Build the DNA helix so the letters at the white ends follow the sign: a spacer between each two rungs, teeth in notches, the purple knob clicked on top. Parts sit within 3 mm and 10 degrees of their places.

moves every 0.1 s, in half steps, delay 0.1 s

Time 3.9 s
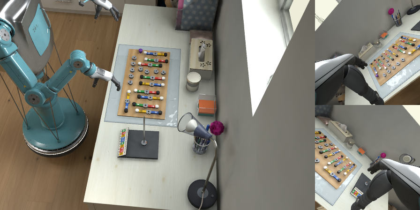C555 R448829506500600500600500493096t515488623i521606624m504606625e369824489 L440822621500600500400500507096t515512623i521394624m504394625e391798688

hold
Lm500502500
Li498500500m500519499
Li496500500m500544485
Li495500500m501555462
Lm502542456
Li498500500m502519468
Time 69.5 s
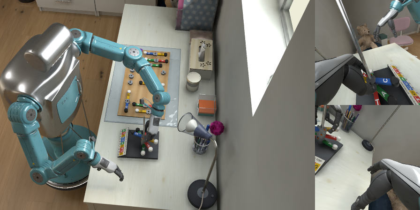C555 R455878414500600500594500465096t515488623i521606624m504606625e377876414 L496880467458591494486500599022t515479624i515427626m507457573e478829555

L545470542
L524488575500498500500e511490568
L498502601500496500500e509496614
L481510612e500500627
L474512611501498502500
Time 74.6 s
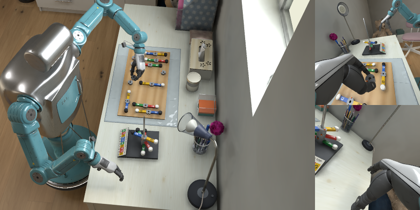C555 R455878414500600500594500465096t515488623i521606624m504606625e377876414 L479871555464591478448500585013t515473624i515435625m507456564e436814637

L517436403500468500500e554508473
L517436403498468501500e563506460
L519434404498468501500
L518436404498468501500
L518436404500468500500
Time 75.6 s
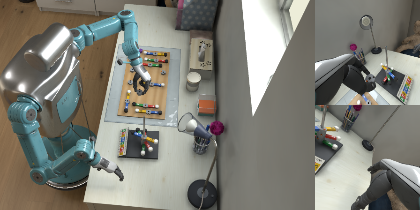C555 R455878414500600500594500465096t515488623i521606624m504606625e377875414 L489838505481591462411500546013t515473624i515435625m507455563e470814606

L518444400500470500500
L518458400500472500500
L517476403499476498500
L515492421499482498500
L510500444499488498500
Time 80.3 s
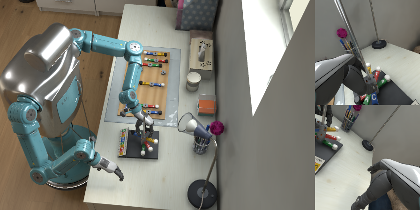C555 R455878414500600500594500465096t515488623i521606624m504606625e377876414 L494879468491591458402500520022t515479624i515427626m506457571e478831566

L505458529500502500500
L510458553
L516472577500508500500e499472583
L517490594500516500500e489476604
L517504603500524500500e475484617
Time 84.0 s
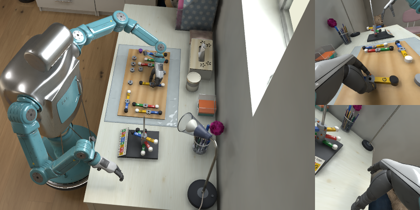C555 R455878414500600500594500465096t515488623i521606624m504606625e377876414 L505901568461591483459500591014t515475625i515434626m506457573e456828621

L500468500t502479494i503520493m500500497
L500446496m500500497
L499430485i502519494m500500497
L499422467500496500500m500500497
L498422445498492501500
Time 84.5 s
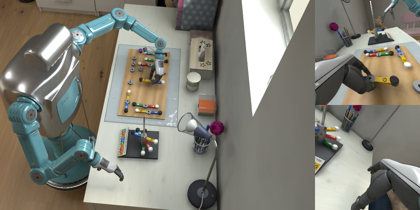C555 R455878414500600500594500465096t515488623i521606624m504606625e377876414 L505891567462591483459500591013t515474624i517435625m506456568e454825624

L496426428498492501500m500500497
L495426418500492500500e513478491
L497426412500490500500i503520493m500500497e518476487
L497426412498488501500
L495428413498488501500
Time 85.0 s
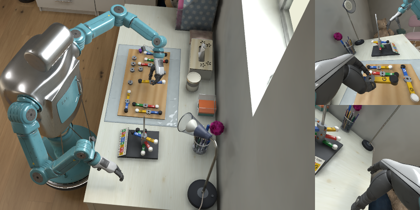C555 R455878414500600500594500465096t515488623i521606624m504606625e377876414 L504871549463591480452500588013t515473624i515435625m506456564e456819623

L495428413500490500500m500499499
L495426413500490500500
L496426415498490501500
L496426415498490501500e534468456
L496428415500488500500
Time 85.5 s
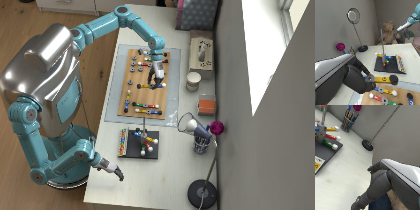C555 R455878414500600500594500465096t515488623i521606624m504606625e378876414 L503852526465591476444500583013t515473624i515435625m506455563e464814615

L497428412500488500500
L496432411500490500500
L497438408500490500500
L495446404497490499500
L494456402497490499500e523460424
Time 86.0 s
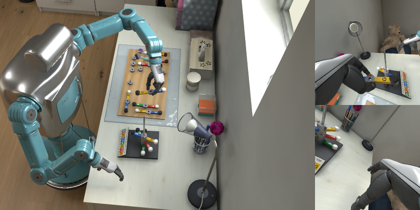C555 R455878414500600500594500465096t515488623i521606624m504606625e378876414 L502834503467591474437499578013t515473624i515435625m506455563e473805599

L495466400500492500500
L495476400500492500500
L495488400500492500500
L497496412499494498500
L497498435499496498500
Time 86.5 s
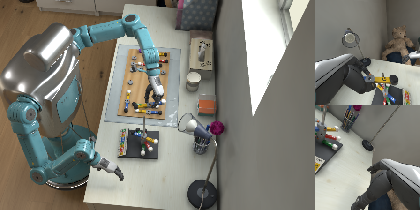C555 R455878414500600500594500465096t515488623i521606624m504606625e377875414 L501826477469591471431499573013t515473624i515435625m506455563e478797577

L498500461
hold
L500502496
L500500500500498500500
hold
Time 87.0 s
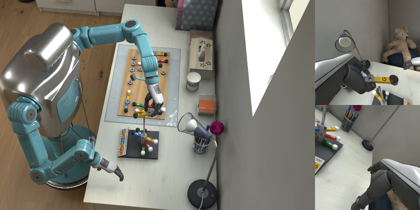C555 R455878414500600500594500465096t515488623i521606624m504606625e377875414 L501826467470591470430500571013t515473624i515435625m506455563e479797568

hold
L489506501500502500500
L479512502500506500500e500498509
L473516500500506500500
L476516501500506500500
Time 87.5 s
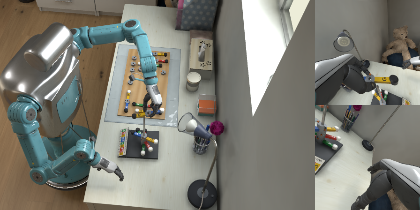C555 R455878414500600500594500465096t515488623i521606624m504606625e377875414 L498827467470591471431500572013t515473624i515435625m506455563e479796569

L482516500
L491520500
L497522499
L500524500
L500524500
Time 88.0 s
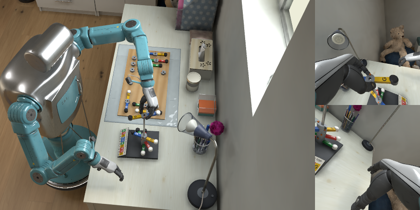C555 R455878414500600500594500465096t515488623i521606624m504606625e378876414 L495832467469591472433500574013t515473624i515435625m506455563e479798570

L500530500
L500548500
L500568500
L500584500e504534500
L500592500e504536498
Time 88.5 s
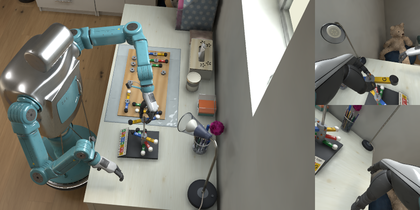C555 R455878414500600500594500465096t515488623i521606624m504606625e378876414 L495843467469591472433500574013t515473624i515435625m506455563e480804571

L500592500e503542501
L500592500e503546496
L500586500e501542497
L500576500e500538496
L500554500e498528496
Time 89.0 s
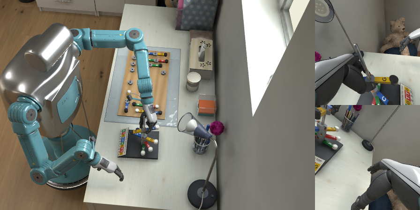C555 R455878414500600500594500465096t515488623i521606624m504606625e377876414 L495867467469591472433500574013t515474624i515435625m506455563e481814570

L500536500e499518498
L500520500e499510498
L500516500e499508498
Le500502500
hold
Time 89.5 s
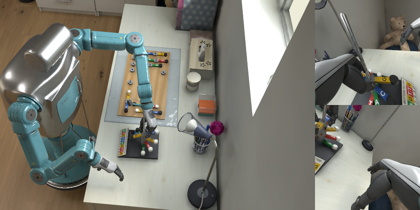C555 R455877414500600500594500465096t515488623i521606624m504606625e377875414 L495876467469591472433500574013t515474624i515435625m506455563e480819570

hold
hold
hold
Lt500490498i501510498
Lt500501500i500501500
Li500499500
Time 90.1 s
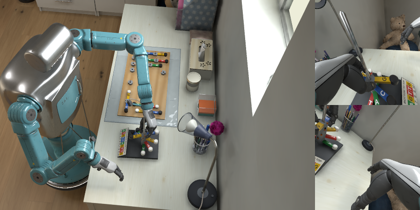C555 R455878414500600500594500465096t515488623i521606624m504606625e378876414 L495876467469591472433500574014t515474624i515435625m506455563e480819570

L500502500t500502500i500499500
Li500498500
Lt500502500i500498500
Lt500504500i500494500m500501504
Lt500503500i500495500m500502507
Li500497500m500502508
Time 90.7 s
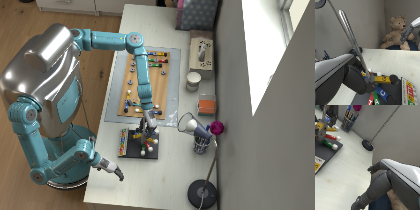C555 R455878414500600500594500465096t515488623i521606624m504606625e378876414 L495876467469591472433500574019t515477625i515430626m506456563e480819570

Lm500500506
L504488503m500499505
L507470505m500500502
L519458520m500499502
L533458540
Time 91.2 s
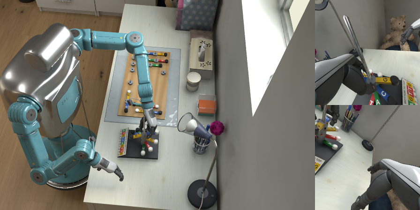C555 R455878414500600500594500465096t515488623i521606624m504606625e378876414 L495874468469591472433500574022t515479624i515427626m506457573e480818570

L532472565500502500500
L516490586500504500500e489494577
L493508599500504500500e481500592
L481516605500506500500e473504598
L474520606e465508597
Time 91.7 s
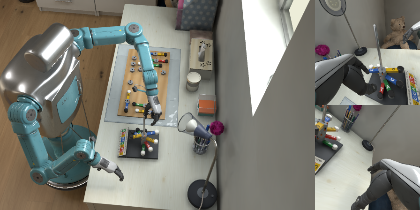C555 R455877414500600500594500465096t515488623i521606624m504606625e377876414 L500868485469591472434500575022t515479624i515427626m506456574e478816586

L472522605501506502500e458508596
L470522606501506502500e453506590
L470520606501506502500
L470520606501506502500
L472522605500506500500
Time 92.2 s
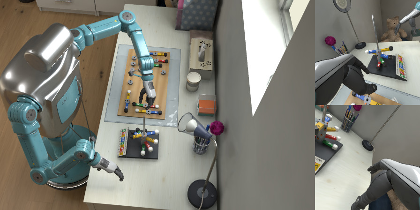C555 R455878414500600500594500465096t515488623i521606624m504606625e378876414 L493874513467591473437500578022t515479624i515427626m506456574e467817611

L472522605500506500500
L472520605501506502500
L470520606501506502500
L471522608501506502500
L472522605500506500500
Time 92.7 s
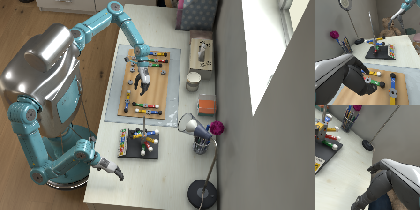C555 R455878414500600500594500465096t515488623i521606624m504606625e378876414 L485879541466591475441500581022t515479624i515427626m506456574e448818630

L473524603500506500500
L471528595
L472536587503504501500
L475540568503506501500
L482542540
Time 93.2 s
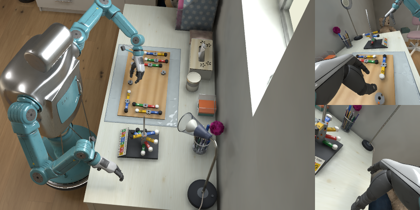C555 R455878414500600500594500465096t515488623i521606624m504606625e378876414 L477886566465591476444500583022t515479624i515427626m506456574e431815639

L486532518500502500500
L495516507
hold
hold
hold
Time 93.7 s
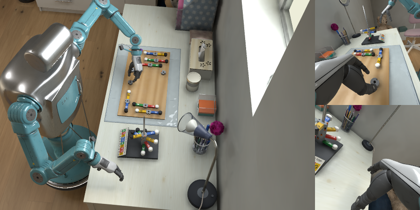C555 R455878414500600500594500465096t515488623i521606624m504606625e378876414 L475893572465591477446500584022t515479624i515427626m506456574e429815639

L495516494
L488530490
L488536490
L493532495t500497500i500504500
L497522499t500495500i500506500
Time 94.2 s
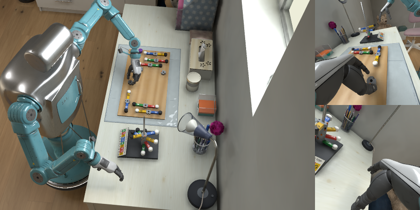C555 R455878414500600500594500465096t515488623i521606624m504606625e378876414 L473898571464591477446500584022t515479624i515427626m506456574e431816639

L500510500t500495500i500506500
Lt500495500i500506500
Lt500495500
Lt500494499i501508498
Lt501487496i502515495m500500497
Lt501483495i503518494
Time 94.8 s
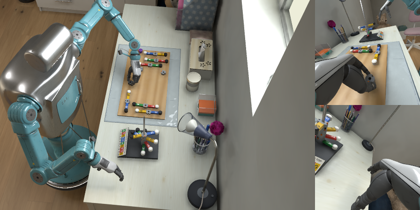C555 R455878414500600500594500465096t515488623i521606624m504606625e378876414 L473900571464591477446500584014t515474625i515433626m506456574e433816638

L500490500t501482494m500500497
L500470500t502481494i503517494m500500497
L503448492500498500500i502518494m500500497
L507434479500494500500m500500497
L515430459500488500500
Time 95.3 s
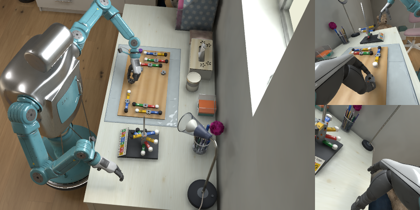C555 R455878414500600500594500465096t515488623i521606624m504606625e378876414 L473895570465591477445500584013t515473624i516435625m506456569e430815639

L524432439500482500500m500500497
L527434424500478500500
L528436417498476501500
L527436415498474501500m500500497
L527436415498474501500
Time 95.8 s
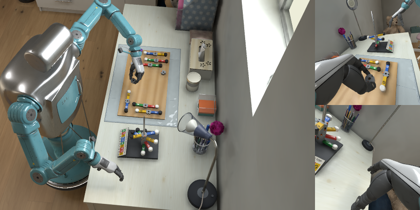C555 R455878414500600500594500465096t515488623i521606624m504606625e378876414 L479877554469591472433500574013t515473624i515435625m506456566e433814638

L527436415500474500500
L525436414500474500500e566500466
L522436413498474501500
L520434414498474501500
L518436415500472500500
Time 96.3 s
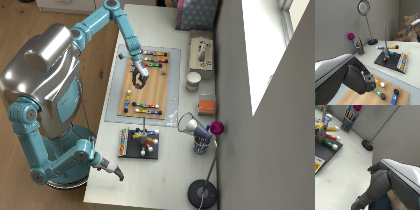C555 R455877414500600500594500465096t515488623i521606624m504606625e378876414 L486860532476591466418500558013t515473624i515435625m507456563e448815630

L518434413500472500500
L515434412498474501500
L512436412498474501500
L509436413500474500500e560460406
L506434412499474498500
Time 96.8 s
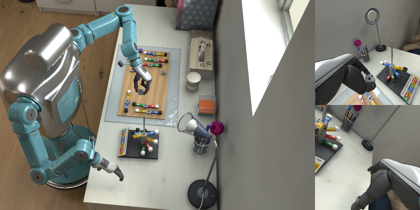C555 R455878414500600500594500465096t515488623i521606624m504606625e378876414 L490843509484591461407500537013t515473624i515435625m507456563e468811610

L506436412499474498500
L507438410500474500500
L509450409500476500500
L510468406500478500500e512462389
L513486418500482500500
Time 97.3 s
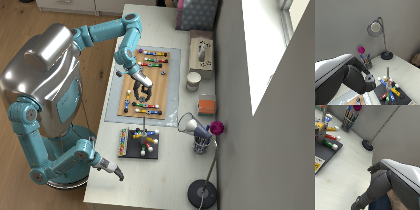C555 R455878414500600500594500465096t515488623i521606624m504606625e378876414 L492828486493591458401500515013t515473624i515435625m507456563e478799581

L512496438499488498500
L508502462499494498500
hold
hold
hold
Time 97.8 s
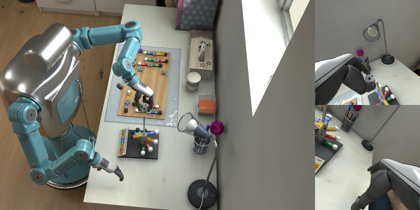C555 R455878414500600500594500465096t515488623i521606624m504606625e378876414 L495826472498591458400500506013t515473624i515435625m507456563e478796565

L499506489498498501500
L499512480
L497518477500498500500
L498520483
L499520489
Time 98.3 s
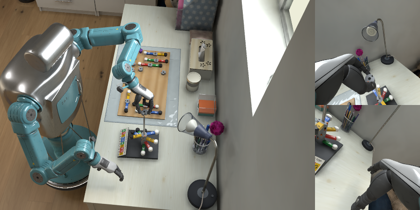C555 R455878414500600500594500465096t515488623i521606624m504606625e378876414 L494828469498591458400500504013t515473624i515435625m507456563e478797562

L500520496
L500520500
L500522500
L500524500
L500530500
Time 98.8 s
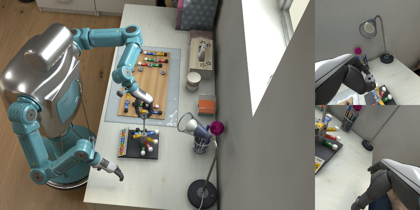C555 R455878414500600500594500465096t515488623i521606624m504606625e378876414 L494833467498591458400500504013t515473624i515435625m507456563e479800561

L500548500e503518501
L500566500e504528503
L500578500e504540500
L500586500e504546500
L500588500e503546496
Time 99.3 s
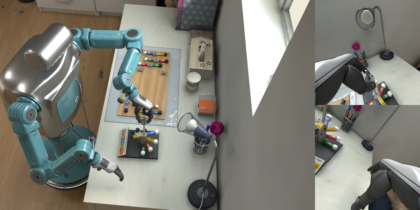C555 R455877414500600500594500465096t515488623i521606624m504606625e377875414 L494847467498591458400500504013t515473624i515435625m507456563e480806561

L500586500e501544497
L498578501
L500566500
L500546500
L500528500
